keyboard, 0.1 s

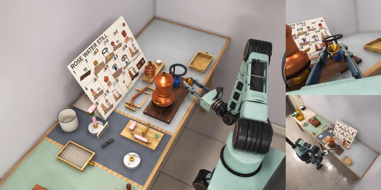R 231 1055 1055, -61 -3 79, 79 0 61, 39. Base. Camera 1167, -1 74 68, 100 1 0

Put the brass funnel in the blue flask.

> w1 x8
